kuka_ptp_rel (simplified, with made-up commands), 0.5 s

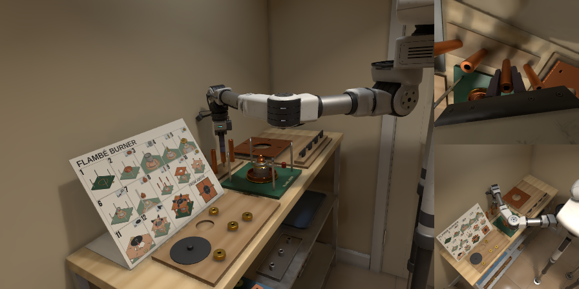R joints -52 91 87 82 89 93 116, 818 109 96, 0 0 -100, 55 -84 0, 21. Torso joints 670. Base. Camera 176 1033 482, 56 -77 -31, -82 -56 -10

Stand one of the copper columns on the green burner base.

PTP_REL {A1 -3.81, A2 7.93, A3 -7.04, A4 9.32, A5 -8.87, A6 6.33, A7 -7.23}
GRIP(0.0)
SET_torso({t1 -1.0})
